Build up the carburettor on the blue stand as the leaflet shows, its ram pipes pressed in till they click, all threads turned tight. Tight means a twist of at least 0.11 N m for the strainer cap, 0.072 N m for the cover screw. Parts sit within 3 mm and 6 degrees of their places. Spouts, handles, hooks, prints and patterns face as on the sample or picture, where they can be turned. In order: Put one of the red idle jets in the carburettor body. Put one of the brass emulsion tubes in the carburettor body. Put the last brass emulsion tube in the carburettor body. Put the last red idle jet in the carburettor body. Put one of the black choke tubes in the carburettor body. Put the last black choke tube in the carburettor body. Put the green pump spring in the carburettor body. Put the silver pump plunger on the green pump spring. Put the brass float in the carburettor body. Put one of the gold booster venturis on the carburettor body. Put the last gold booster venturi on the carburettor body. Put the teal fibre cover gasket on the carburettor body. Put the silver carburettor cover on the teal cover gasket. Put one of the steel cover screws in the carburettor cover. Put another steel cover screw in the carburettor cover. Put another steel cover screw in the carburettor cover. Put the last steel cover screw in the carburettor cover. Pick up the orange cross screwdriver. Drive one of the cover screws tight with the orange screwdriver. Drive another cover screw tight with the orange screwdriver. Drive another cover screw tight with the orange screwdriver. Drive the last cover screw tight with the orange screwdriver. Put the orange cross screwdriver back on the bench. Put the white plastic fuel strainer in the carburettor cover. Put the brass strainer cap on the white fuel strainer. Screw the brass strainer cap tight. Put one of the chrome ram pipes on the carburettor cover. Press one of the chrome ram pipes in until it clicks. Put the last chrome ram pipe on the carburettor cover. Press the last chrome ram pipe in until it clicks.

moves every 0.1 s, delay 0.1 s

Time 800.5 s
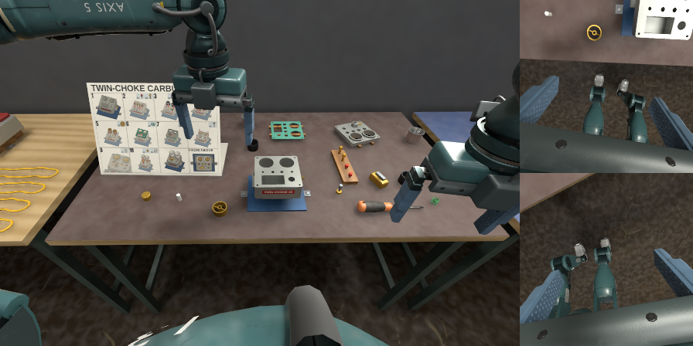C544 R568577305499600500599501483110e629534262 L481571349500600500599500484110e415513313 E510544

hold
R500503500 L500503500
R500509500e500509500 L500510500e500509500
R500518500e500518500 L500518500e500518500
R500523500e500522500 L500523500e500522500
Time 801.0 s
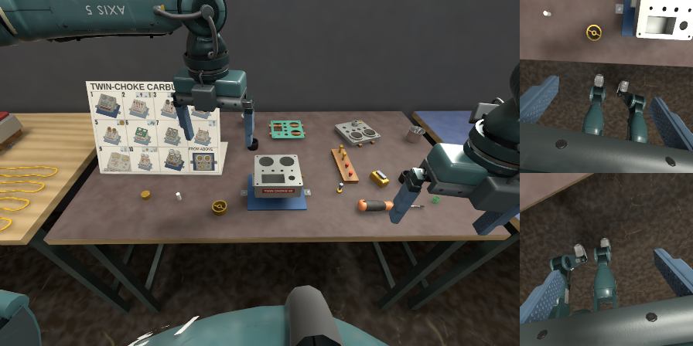C544 R568578305499600500599501483110e629534262 L481571349500600500599500484110e415513313 E510544

R500524500e500522500 L500524500e500522500
R500524500e500523500 L500524500e500523501
R500521500e500521500 L500521500e500521500
R500515500e500518500 L500514500e500518499
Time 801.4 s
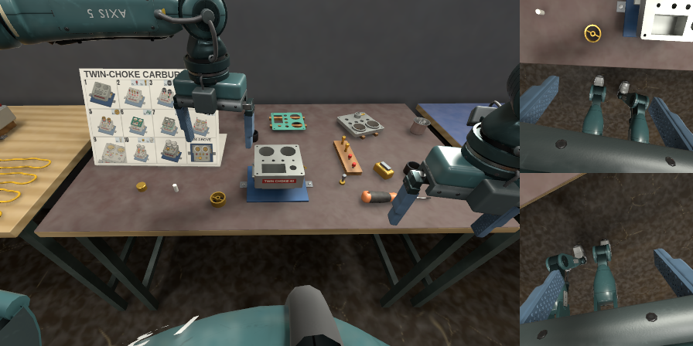C544 R568579305499600500599501483110e629535262 L481572349500600500599500484110e415513313 E510544

Re500511500 L500506500e500511499
hold
hold
hold
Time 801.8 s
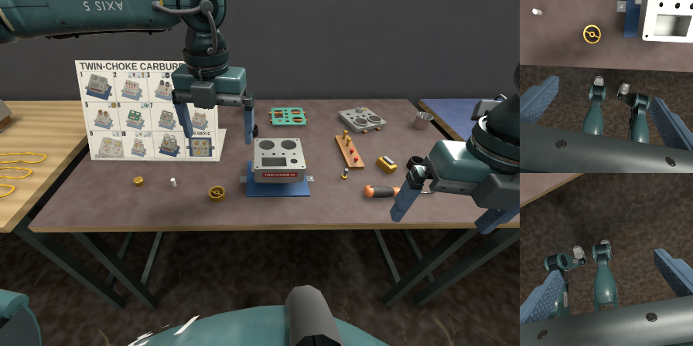C544 R568577305499600500599501483110e629534262 L481570349500600500599500484110e415513313 E510544

hold
R500501500 E498499
E486490
E468478
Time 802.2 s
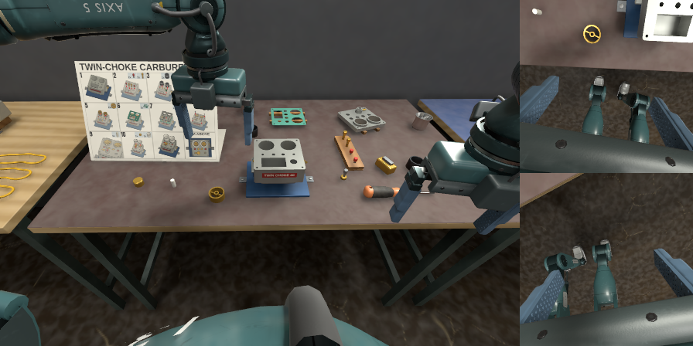C543 R567578306499600500599501485110e628534264 L479571349500600500599500486110e414513311 E509543

E458471
E465476
hold
hold
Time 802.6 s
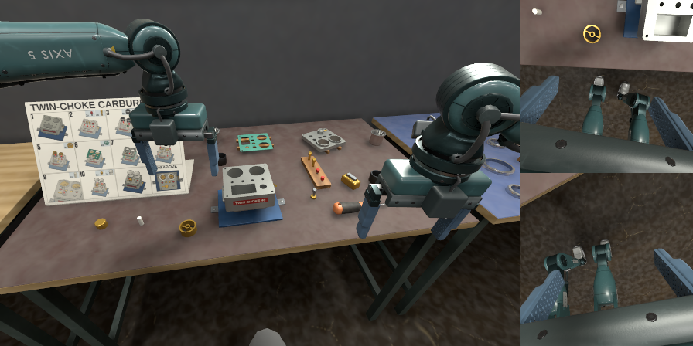C537 R555579314499600500600501499110e622536282 L462573343500600500600500501110e403515297 E500537

hold
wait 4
L501500500
L505501498499498497500
L511503496498496494500
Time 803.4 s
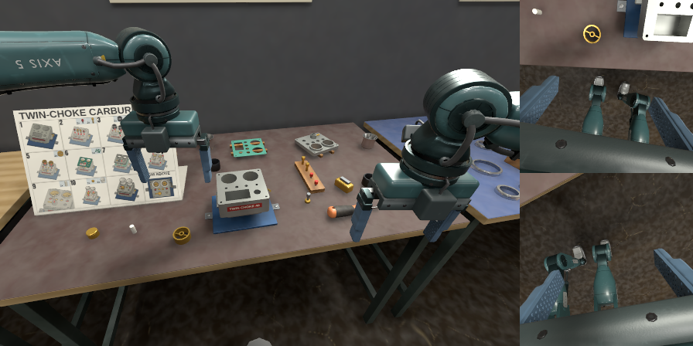C537 R554580315499600500600501500110e622536283 L461573343500600500600500502110e402515296 E500537

L516504494497493491500
L523503493495490488500
L528502491493488486500e499504501
L533500489491485483500
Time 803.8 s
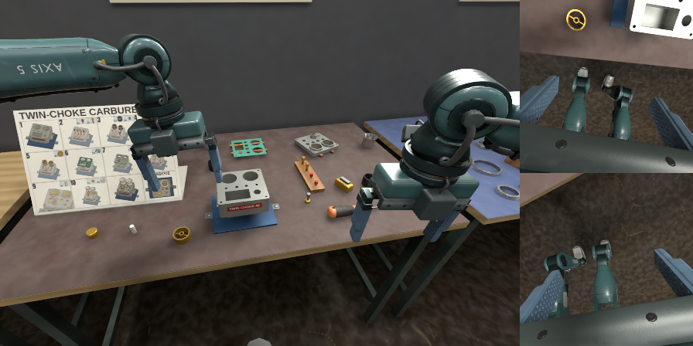C537 R554580315499600500600501500110e622536283 L470574340516599495598485515110e402518296 E500537

L538497487488481480500
L541493487484478478500
L543487489481476477500e496513502
L544481490476473476500e496512501
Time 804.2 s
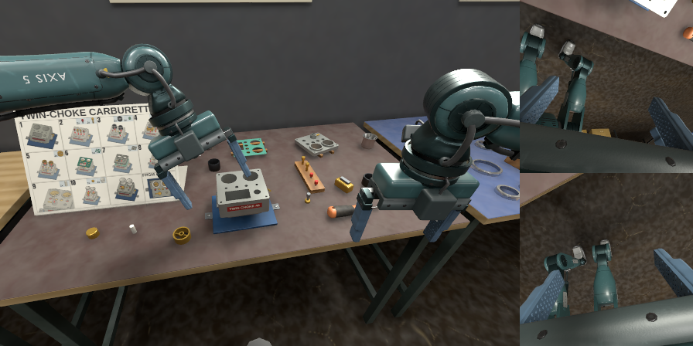C537 R554580315499600500600501500110e622536283 L487572335548587486580464548110e400523297 E500537

L543474493471470475500
L539468498466468474500
L534462506461467474500
L527458514456467473500
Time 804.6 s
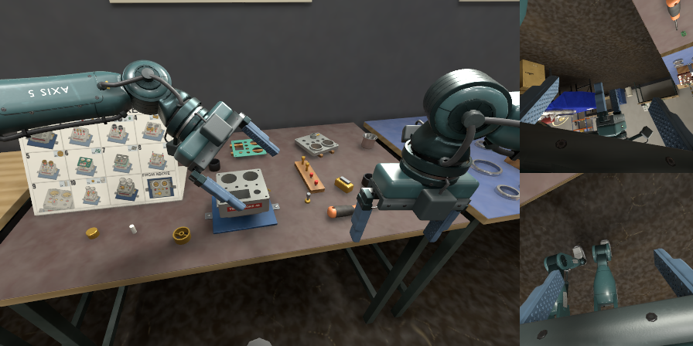C537 R554580315499600500600501500110e622536283 L505560333583553484533475591110e398530298 E500537

L518456524450466473500
L506459534447466473500e491515495
L494465541447467473500e491512494
L483474546448469474500e489509492
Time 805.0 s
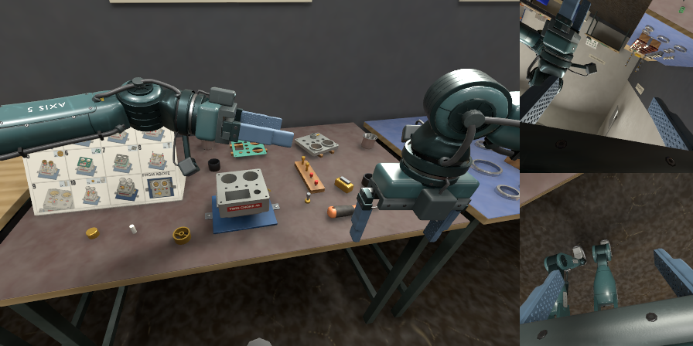C537 R554580315499600500600501500110e622536283 L511541345599510510486546588110e395537296 E500537

L474483548449470475500
L466494546451470477500
L459504541453469479500
L454513534456469481500e487497487
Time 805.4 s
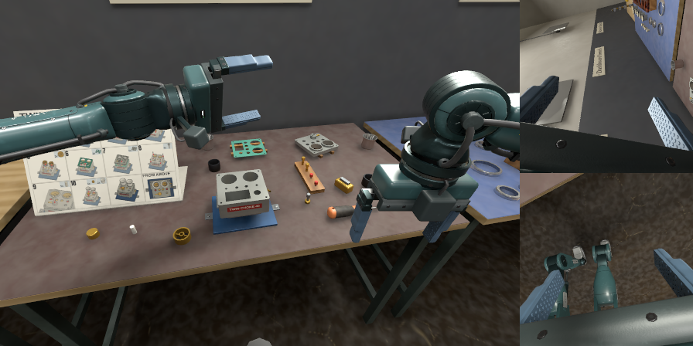C537 R554580315499600500600501500110e622536283 L498536365585499553487597521110e390537292 E500537

L451522525457470483500e488498487
L450529514459471486500e488495486
L450534503461471488500e488492485
L453537492463472490500e490491486
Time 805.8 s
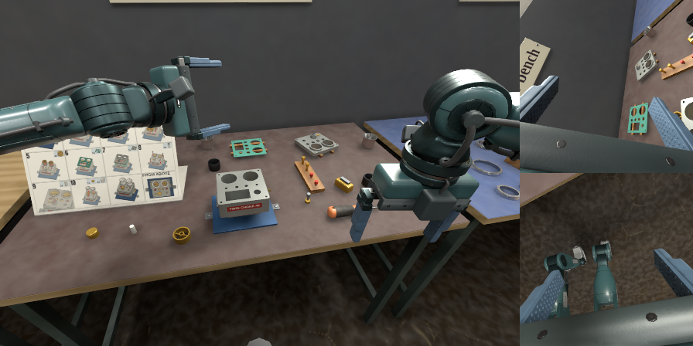C537 R554580315499600500600501500110e622536283 L476546374556526579518589459110e385535285 E500537

L454539482463472492500
L458538472464474494500
L462536463466476495500
L466533457468478497500e493493487
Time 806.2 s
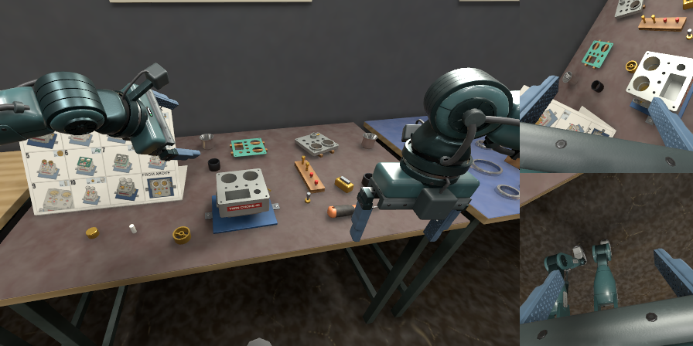C537 R554579315499600500600501500110e622536283 L457563364529563572551553432110e380533279 E500537

L470528454469479499500
L474523452471481500500
L477518452474484501500
L480513453476486503500
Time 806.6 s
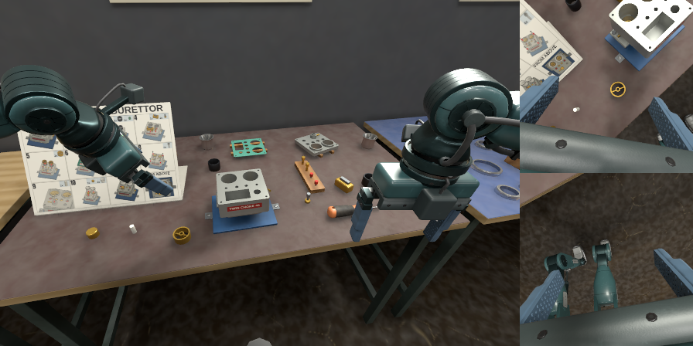C537 R554579315499600500600501500110e622536283 L444575343513589543573521435110e377531273 E500537

L483509456478488503500e496496492
L486505461481490503500
L488503466484492503500
L490501471487494503500
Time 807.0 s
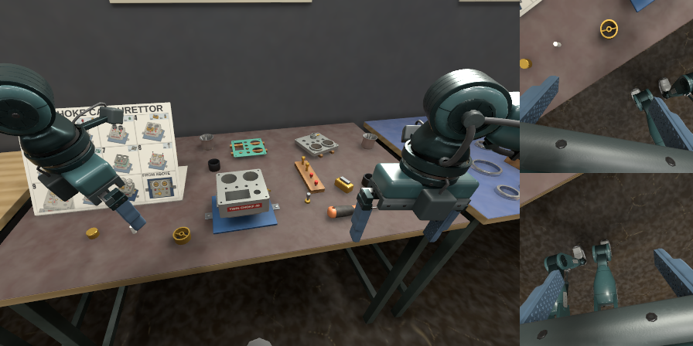C537 R554580315499600500600501500110e622536283 L437578324504599515584505445110e375531270 E500537

L492500477490496503500
L494499484493497502500
L496500490495498501500
L498500495
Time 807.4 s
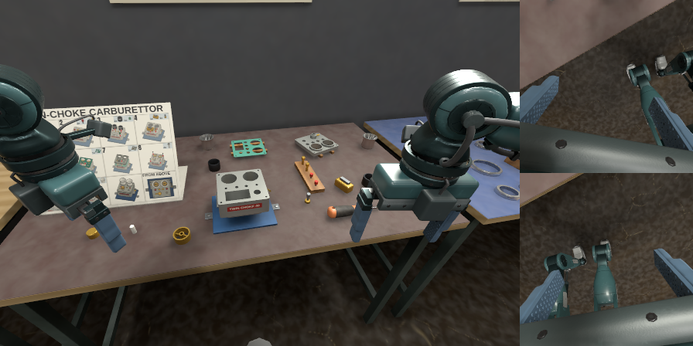C537 R554580315499600500600501500110e622536283 L434578315501600502587500451110e375531268 E500537

L500500499499500501500
hold
hold
hold
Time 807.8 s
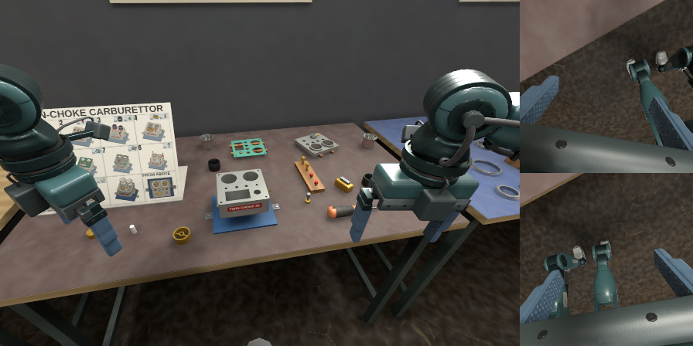C537 R554580315499600500600501500110e622536283 L434578314500600500587500451110e375531269 E500537

hold
R498500500500501501500 L500500500
R495501498499502503500
R491502496498504505500
R487502495497506507500e499499500
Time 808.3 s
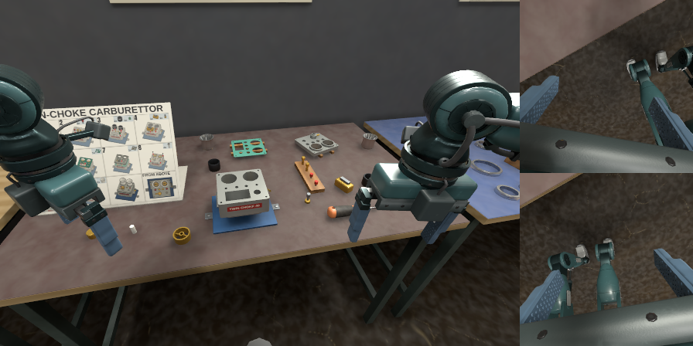C537 R552580314495600499600505497110e622537283 L434578314500600500587500451110e375531269 E500537

R483501494496508508500e501496499
R479500492494511510500e499495500
R475500491493513512500e501498499
R472498490491514514500e501499499
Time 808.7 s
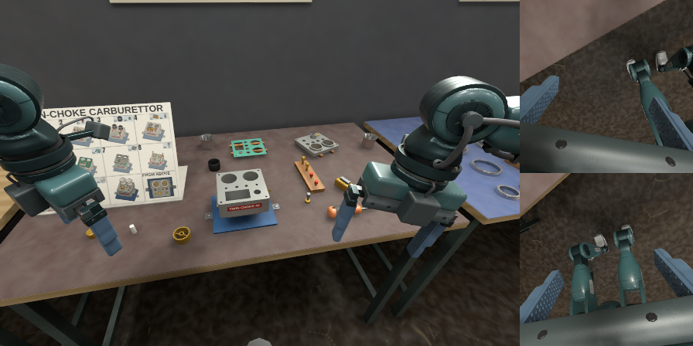C537 R543580311479598492596519480110e622535283 L434578314500600500587500451110e375531269 E500537

R470496489489517515500e502500498
R468493490487519516500e501497498
R466489490484521517500e501497498
R464485491481525517500e502499498
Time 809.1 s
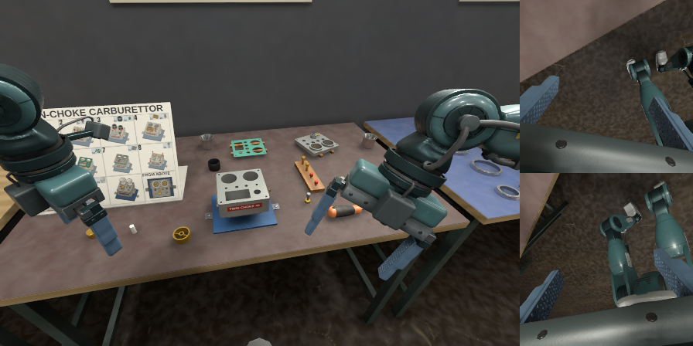C537 R529577306453587483579533449110e622534282 L434578314500600500587500451110e375531269 E500537

R464482494479527517500e500498499
R465478498476528518500e501497498
R466474503472530519500e502497497
R469473509469532519500e502498497
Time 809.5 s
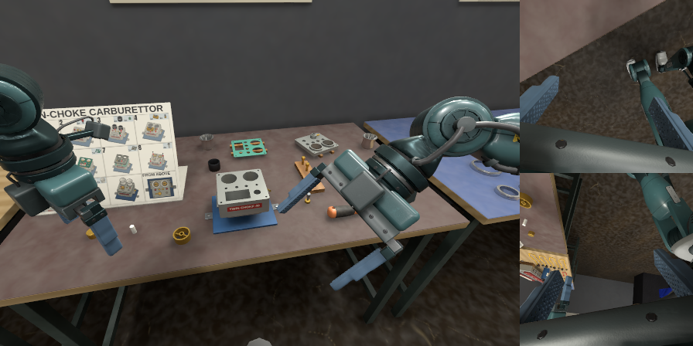C537 R513567305425563482540522411110e622533282 L434578314500600500587500451110e375531269 E500537

R473471516466534519500e503498496
R479471523463535519500e501497497
R485473532460535519500e501497498
R492477539459536519500e501497498
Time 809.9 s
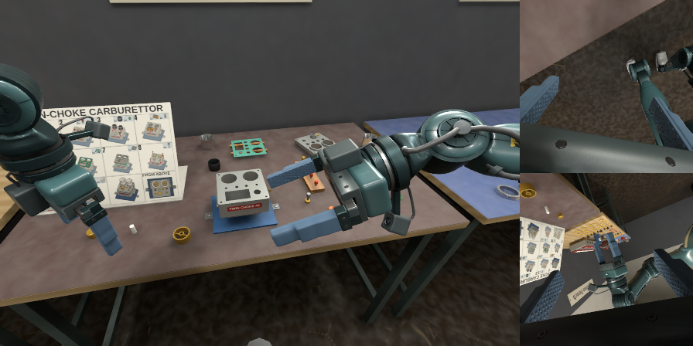C537 R504555315406533501489470405110e623531281 L434578314500600500587500451110e375531269 E500537

R501483545458537520500e501497497
R510488548459537521500
R521489551467537521500
R532490548478536519500
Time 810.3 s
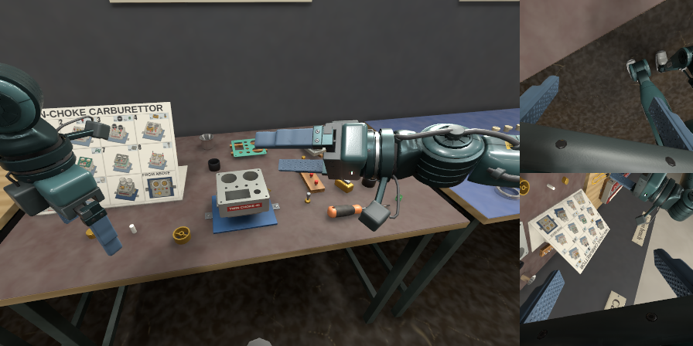C537 R508549336410515541466418454110e624530279 L434578314500600500587500451110e375531269 E500537

R541496544481536516500e508507489
R545501541477535516500e507506491
R545506537472533518500e503502495
R545511530470532520500e502499496
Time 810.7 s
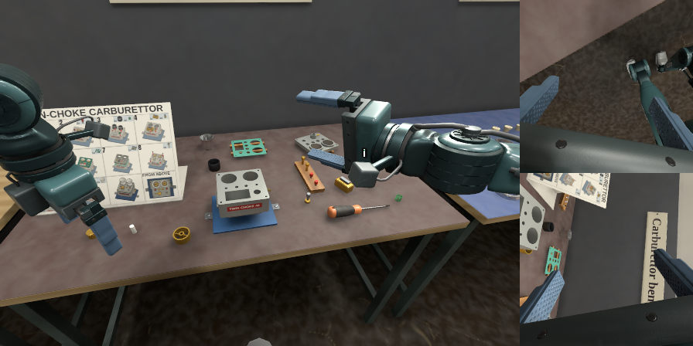C537 R527549354438517577478402504110e626532275 L434578314500600500587500451110e375531269 E500537

R545517521469531519500e502499496
R543522512470530517500
R541527503470530516500
R537529494470529515500
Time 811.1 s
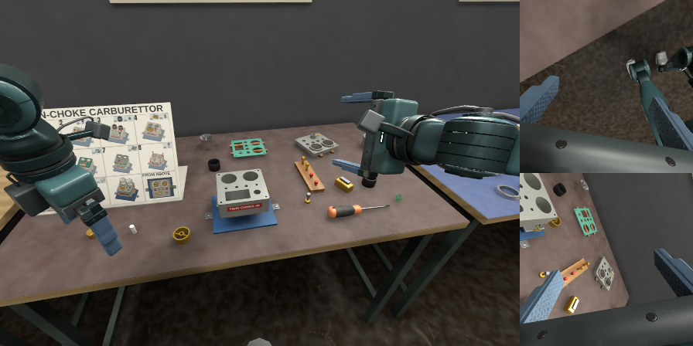C537 R546559360469543585518415550110e627532273 L434578314500600500587500451110e375531269 E500537

R533529486471526513500
R528527479472524510500
R524525474473523509500
R520523469474521507500
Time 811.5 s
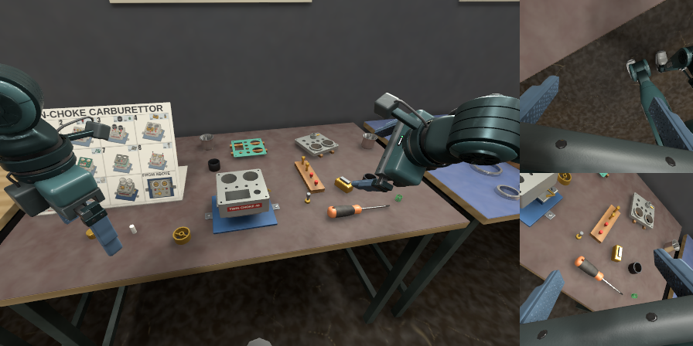C537 R559571351489573567553447566110e628531272 L434578314500600500587500451110e375531269 E500537

R516519467475519506500
R513515465476517505500
R510511465478514503500
R508508467479512502500
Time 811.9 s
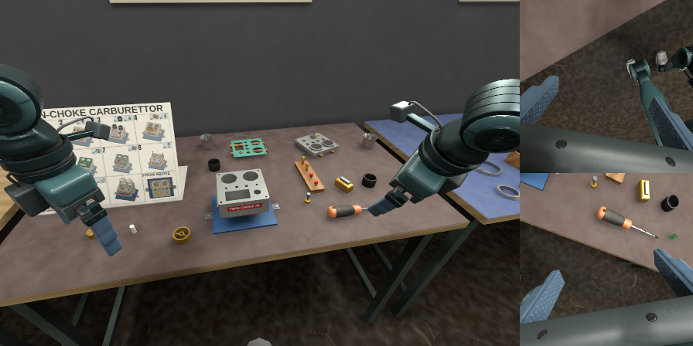C537 R566578336497592539574475563110e628531271 L434578314500600500587500451110e375531269 E500537

R506505469481511502500
R505502471484509501500
R504500474486508501500
R503499477487506500500
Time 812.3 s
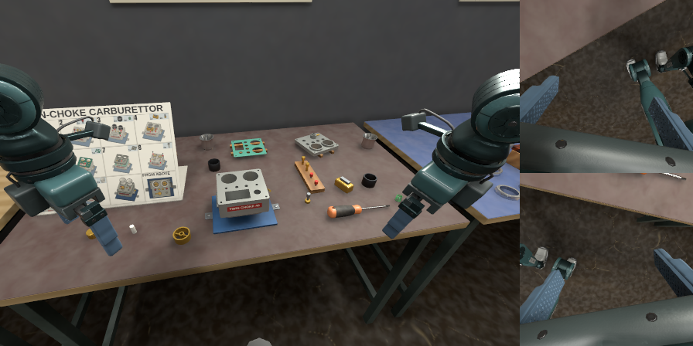C537 R568579323499599515583492555110e629530270 L434578314500600500587500451110e375531269 E500537

R503499481489505500500
R502499486492503500500
R501499489494502500500
R500499493496501500500
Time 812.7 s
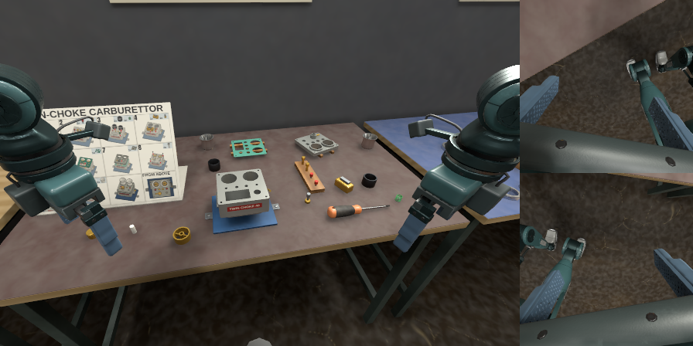C537 R569578316500600501586499551110e629530270 L434578314500600500587500451110e375531269 E500537

hold
hold
hold
B503498501
B511494505
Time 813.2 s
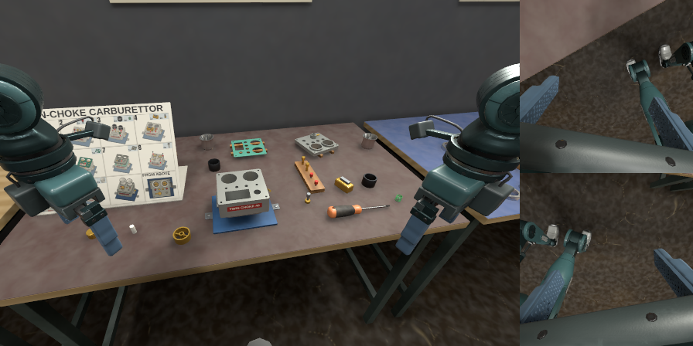C537 R569578315500600500586500551110e629530270 L434578314500600500587500451110e375531269 E500537

B521489510
R501501502 B532483514
B541478518
B548474521
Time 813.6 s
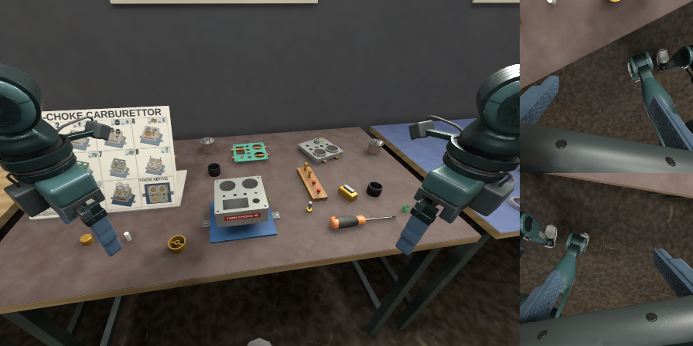C537 R569578315500600500586500551110e629530270 L434578314500600500587500451110e375531269 E500537

B553472523
B555471524
B556471525
B554472524
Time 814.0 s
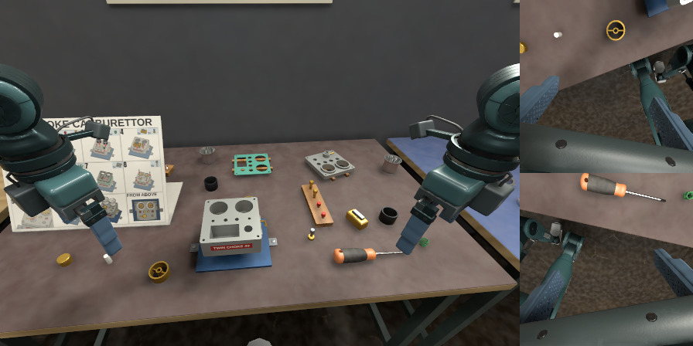C537 R569578315500600500586500551110e629530270 L434578314500600500587500451110e375531269 E500537

B550474522
B544477520
B537481517
B528485513
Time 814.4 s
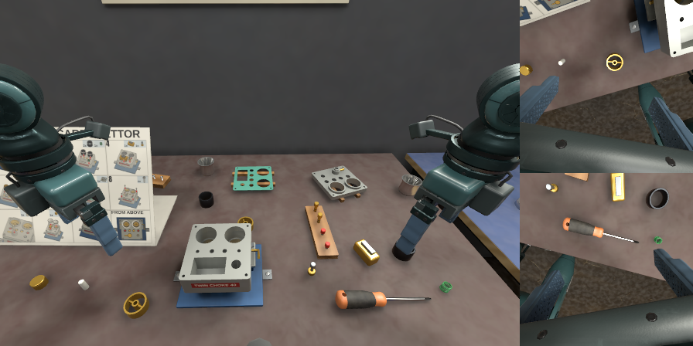C537 R569578315500600500586500551110e628530269 L434578314500600500587500451110e375531268 E500537

B518490508
hold
hold
hold
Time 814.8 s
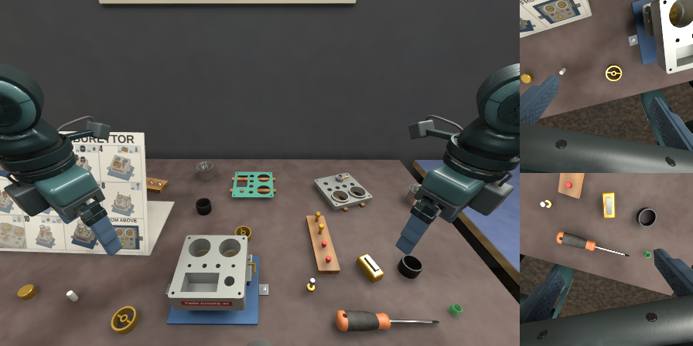C537 R569578315500600500586500551110e629530270 L434578314500600500587500451110e375531269 E500537

hold
hold
hold
hold
R496505504500500500460 L496495498500504500460
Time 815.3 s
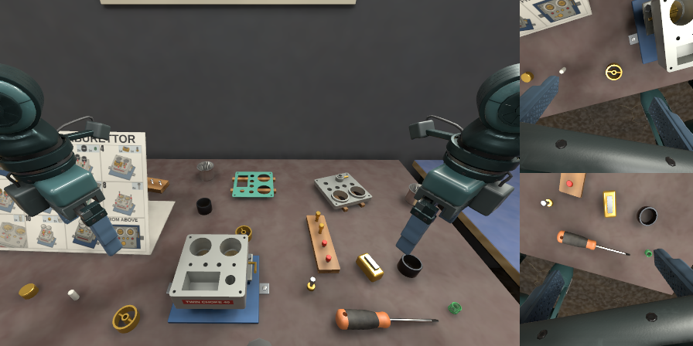C537 R569578315500600500586500551110e629530270 L434578314500600500587500451110e375531269 E500537

R491512509500500500460 L491489495500509500460
R484522517500500500460 L484483491500516500460
R478531524500500500460 L481479489500521500460
R474537528500499500460 L484482491500518500460
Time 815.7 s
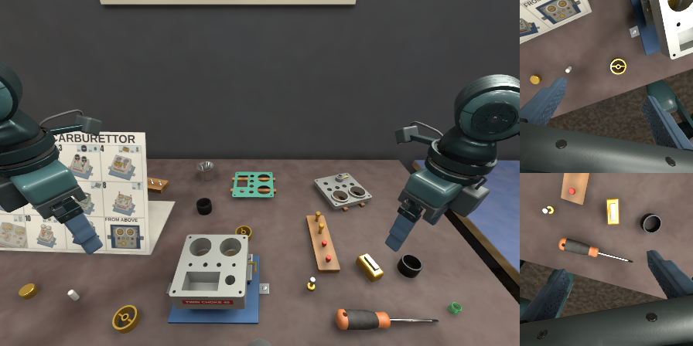C537 R564585321500600500586500551086e624531279 L429572311500600500577500436084e372532263 E500537

R471540531500499500460 L489487494500511500460
R471540531501500500460e471509536 L494494497500505500460
R471540531501500500460e470511533 L498498499499502500460
R472538530501499500468e469515530
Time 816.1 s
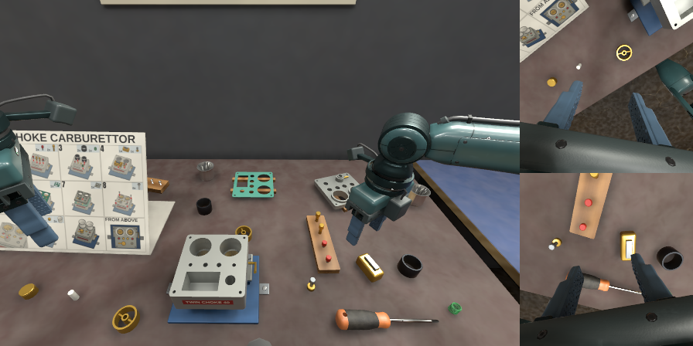C537 R551603334500600500586500552050e611536295 L425568309500600500566500425048e371532260 E500537

R474535527e471516525
R482525519
R488515512
R495507506
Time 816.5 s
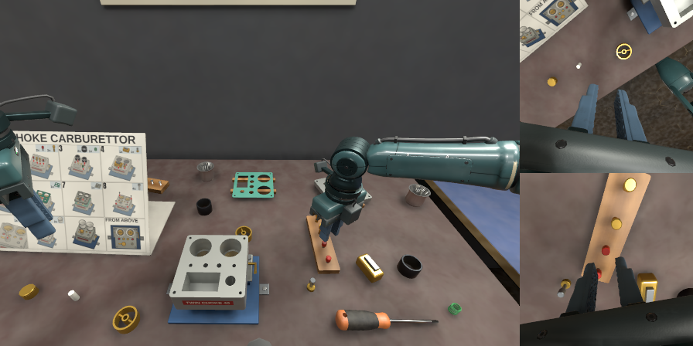C537 R541617344501600500585500552023e601542303 L425568309500600500566500425022e371532260 E500537

hold
hold
hold
hold
R501503499
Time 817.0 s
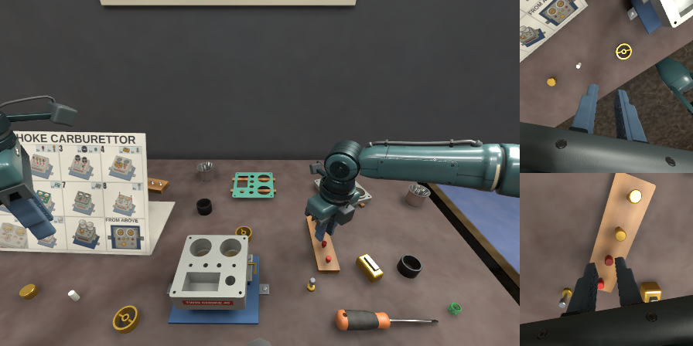C537 R541618345500600500585500552023e600542303 L425568309500600500566500425022e371532260 E500537

R502506499500501500500
R503510498
R503512498500501500500
R502511499
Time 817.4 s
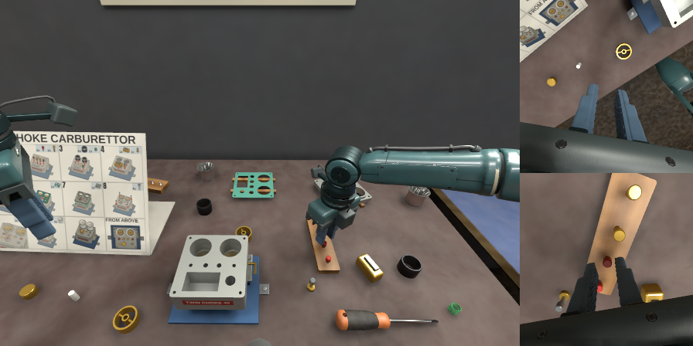C537 R542622344500600500586500551023e601544303 L425568309500600500566500425022e371532260 E500537

R501510500
R500508500
R500505500
hold
